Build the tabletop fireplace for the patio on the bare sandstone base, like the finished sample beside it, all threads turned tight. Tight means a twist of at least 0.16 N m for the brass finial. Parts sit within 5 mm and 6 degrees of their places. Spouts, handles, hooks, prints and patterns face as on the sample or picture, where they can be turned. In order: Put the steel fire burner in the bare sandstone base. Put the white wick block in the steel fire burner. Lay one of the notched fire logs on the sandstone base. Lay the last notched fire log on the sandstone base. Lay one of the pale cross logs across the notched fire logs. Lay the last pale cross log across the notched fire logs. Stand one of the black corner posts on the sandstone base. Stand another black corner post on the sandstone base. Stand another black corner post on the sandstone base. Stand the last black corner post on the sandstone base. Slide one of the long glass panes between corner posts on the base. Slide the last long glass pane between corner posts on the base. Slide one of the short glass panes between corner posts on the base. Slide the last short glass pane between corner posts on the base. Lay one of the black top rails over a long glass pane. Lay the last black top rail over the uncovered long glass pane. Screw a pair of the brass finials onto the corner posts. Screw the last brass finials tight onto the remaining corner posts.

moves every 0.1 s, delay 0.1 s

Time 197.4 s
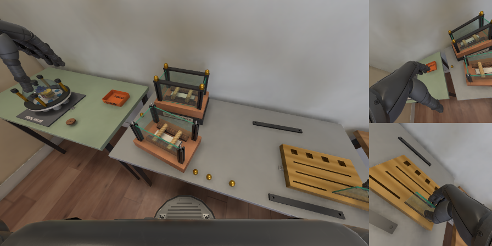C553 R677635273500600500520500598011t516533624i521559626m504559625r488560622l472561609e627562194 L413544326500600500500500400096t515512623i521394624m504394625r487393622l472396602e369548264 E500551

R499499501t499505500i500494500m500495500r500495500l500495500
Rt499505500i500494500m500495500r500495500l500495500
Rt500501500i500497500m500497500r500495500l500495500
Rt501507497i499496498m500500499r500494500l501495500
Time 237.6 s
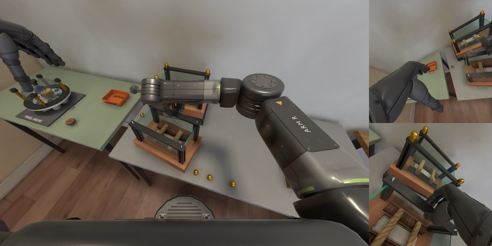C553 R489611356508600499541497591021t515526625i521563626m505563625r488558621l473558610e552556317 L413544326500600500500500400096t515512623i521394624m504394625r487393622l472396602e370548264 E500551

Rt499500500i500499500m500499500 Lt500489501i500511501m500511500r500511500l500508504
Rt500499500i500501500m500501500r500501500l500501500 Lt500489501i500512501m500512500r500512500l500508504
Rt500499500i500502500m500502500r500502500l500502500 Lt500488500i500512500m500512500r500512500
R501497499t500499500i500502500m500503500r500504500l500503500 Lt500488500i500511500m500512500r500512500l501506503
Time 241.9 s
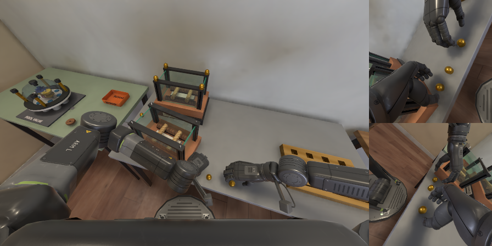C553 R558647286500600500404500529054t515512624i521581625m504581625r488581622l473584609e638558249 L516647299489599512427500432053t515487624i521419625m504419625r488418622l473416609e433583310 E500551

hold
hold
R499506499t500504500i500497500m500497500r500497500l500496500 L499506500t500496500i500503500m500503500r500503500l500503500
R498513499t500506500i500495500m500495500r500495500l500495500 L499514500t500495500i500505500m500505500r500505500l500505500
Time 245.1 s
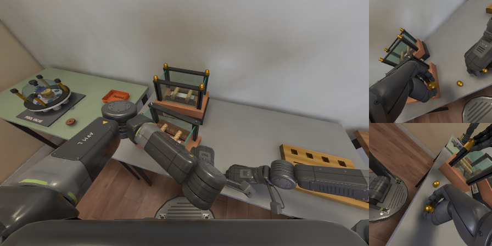C553 R557657286500600500404500529018t516528624i521561625m504562626r488556622l472558609e636562255 L518615294494600505484504401018t515472624i521440625m504438625r488445622l472443609e455566316 E500551

L478467507499474499500e504439506
R497494500501499500500 L475472511499474498500e492453503
R494480501501495500500 L471476516499474498500
R488466504500489500500 L469479519498474499500e476462499
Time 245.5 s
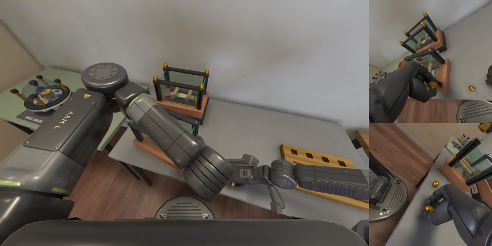C553 R557656286500600500404500528018t516528624i521561625m504562626r488556622l472558609e636562255 L510604297495600502516503401018t515472624i521440625m504438625r488445622l472443609e455549318 E500551

R479458508500482499500 L467481521498475499500e472458496
R472455510500477499500t500512497i500494498 L466483523499475499500e470458493
R467455513500474500500t501514496i500493498m501495498 L465486526498475500500e470458489
R465457514499474500500 L463488528498475500500e469456485
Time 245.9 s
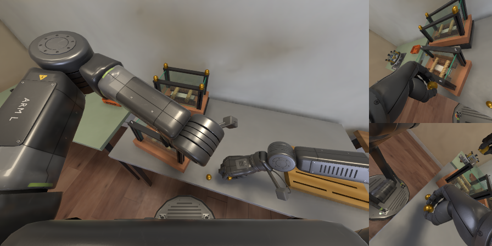C553 R546637291500600501400500497018t516529624i521561625m504562626r488556622l472558609e634558264 L495596307497600498554500416018t515472624i521440625m504438625r488445622l472443609e440529315 E500551

R464459516499474500500i499493498m500494498 L462488529498475500500e470457481
R464460516499474500500 L461490529498475500500e474460479
R464460516500474500500 L460491530498475500500e476469480
R464461516500475500500 L460492531498475500500e475485486
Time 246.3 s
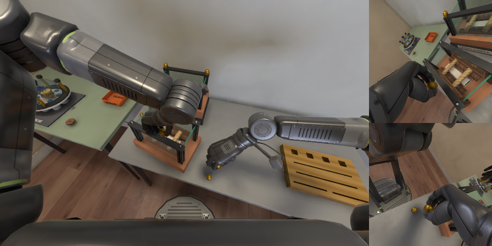C553 R534622296500600500407500464017t516529624i521561625m503562626r488556622l472558609e627554280 L481593317498600494577497437018t515471624i521440625m504438625r488445622l472443609e431516309 E500551

R462462516500474500500 L460494531498475501500
R461463516500474500500 L460495530498475501500
R460465515500475500500 L461498527498476501500t502486496i499508498
R459470515500475500500e445488536 L461500525497476501500
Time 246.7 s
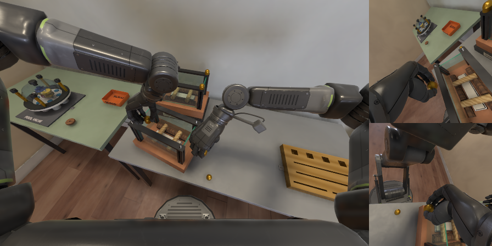C553 R517605304500600500429500429017t516529624i521561625m503562626r488556622l472558609e605548303 L463591331501600490596496473018t515471624i521440625m504438625r488445622l472443609e419514304 E500551

R458477513500475500500e440491532 L462503523497475502500
R461488510500478500500e444497525 L464507520498475502500
R470505504500484500500e459507516 L467514516498475502500
R482515500500491500500e474510509 L472521509497478502500
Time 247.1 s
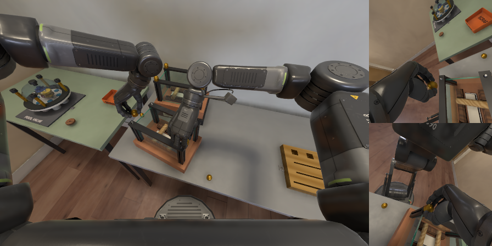C553 R502600308500600500455500411017t516529624i521561625m503562626r488556622l472558609e583547313 L449594340503599487600498508018t515471624i521439626m504438625r488445622l472443609e415520304 E500551

R493511498e490506503 L482525500498483502500
Rt499513496m501493497 L492523494499489502500
L499511494
L501504496
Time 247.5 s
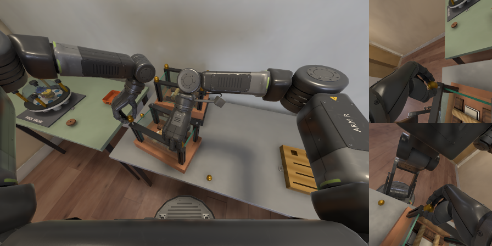C553 R499604308500600500458500409017t516529624i521561625m503562626r488556622l472558609e580549314 L443604340504599485597500526018t515471624i521439626m504438625r488445622l472443609e413525306 E500551

hold
hold
R500499499
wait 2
R502499498 L502498498
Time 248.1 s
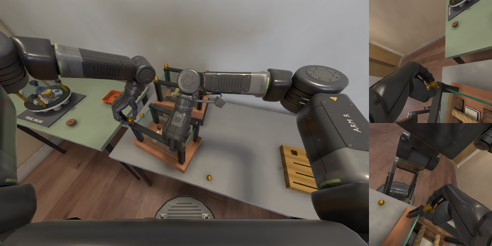C553 R499604308500600500457500410017t515529624i521561625m504562626r488556622l472558609e580549314 L443604340504599485597500526018t515471624i521439626m504438625r488445622l472443609e413526306 E500551

hold
hold
L501499499
L501499499t500487496i500509497
hold
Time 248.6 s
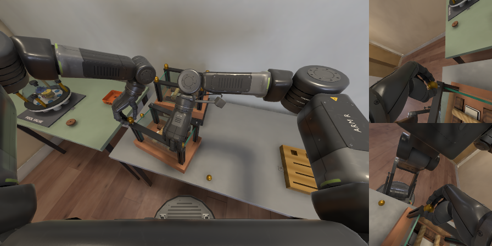C553 R500604308500600500457500410017t515529624i521561625m504562626r488556622l472558609e581549314 L444604339504599485597500526018t515471624i521439626m504438625r488445622l472443609e413526306 E500551

L501500499
L501502500
L500504501
L500504501
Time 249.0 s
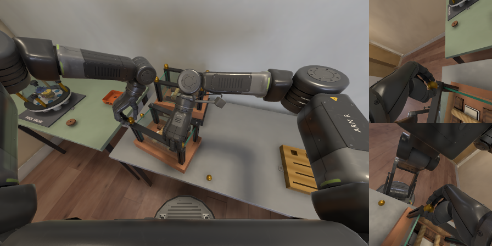C553 R500604308500600500457500410017t515529624i521561625m504562626r488556622l472558609e581549314 L444605340504599485597500526018t514471624i521440626m504438625r488445622l472443609e413526307 E500551

L501503500
L501503499
hold
L500502499
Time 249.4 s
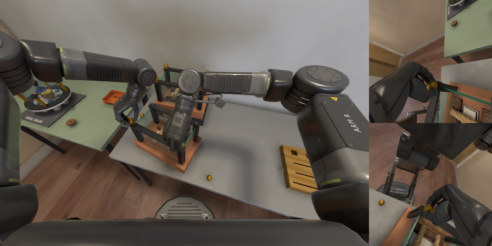C553 R500604308500600500457500410017t515529624i521561625m504562626r488556622l472558609e581549314 L444607340504599485597500526018t514471624i521440626m504438625r488445622l472443609e414528307 E500551

L500502499
L501498499
hold
Rt501512497 Lt502487496m501506497
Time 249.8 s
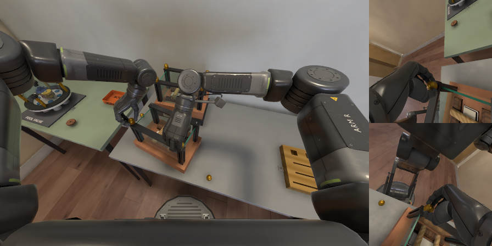C553 R500604308500600500457500410017t515529624i521561625m504562626r488556622l472558609e581549314 L444607340504599485597500526018t514471624i521440626m504438625r488445622l472443609e414528307 E500551

L500499499
hold
hold
L501495498
